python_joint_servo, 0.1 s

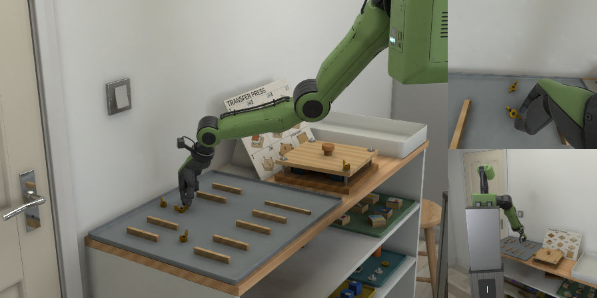R joints 29 17 47 -59 69, 588 -354 34, 10 33 -94, 34 -90 -28, 7, tips 15 31 124, 15 63 125, 6 44 74, -10 40 66. Torso joints 909. Base. Camera 631 1408 766, -8 -95 -31, -100 9 -2
arm.servo_j([0.507, 0.289, 0.825, -1.021, 1.210])
arm.gripper.move(0.007)
arm.move_thumb(0.015, 0.031, 0.124)
arm.move_index(0.015, 0.063, 0.125)
arm.move_middle(0.006, 0.044, 0.074)
arm.move_ring(-0.010, 0.040, 0.066)
torso.move(0.909)
base.move(0.000, 0.000, 0.000)

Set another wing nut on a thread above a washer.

arm.servo_j([0.517, 0.286, 0.790, -0.996, 1.208])
arm.move_thumb(0.015, 0.030, 0.125)
arm.move_index(0.016, 0.063, 0.126)
